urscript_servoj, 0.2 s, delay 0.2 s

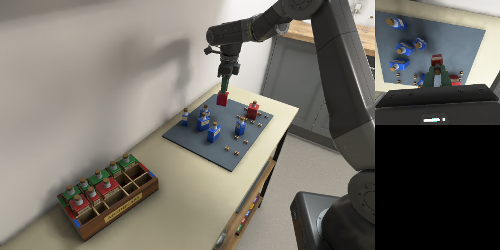R joints 51 52 60 0 68 -39, 408 -525 149, 1 0 -100, -21 -98 0, 15. Torso joints 470. Base. Camera 432 375 638, 10 -79 -61, -99 -16 4
servoj([0.8815, 0.9055, 1.0459, 0.0036, 1.1831, -0.6732])
rq_move(221)
set_torso([0.470])
set_base([0.000, 0.000, 0.0000])

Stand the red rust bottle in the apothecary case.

servoj([0.7476, 0.7894, 1.1200, -0.0018, 1.2326, -0.4868])
rq_move(255)
